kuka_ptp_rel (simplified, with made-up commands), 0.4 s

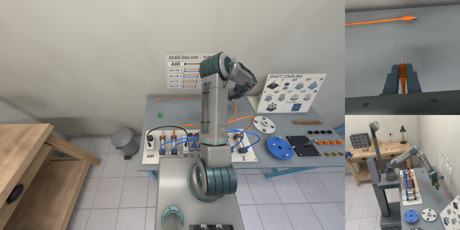R joints -3 55 -52 94 70 53 99, 601 -279 127, 29 1 -96, 5 -100 0, 12. Torso joints 608. Base. Head 0 54. Camera -4 149 759, 58 0 -81, 0 -100 0

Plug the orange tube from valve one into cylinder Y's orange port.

PTP_REL {A1 -5.39, A2 4.39, A3 -7.58, A4 -1.92, A5 -14.39, A6 13.58, A7 25.32}
GRIP(0.4)
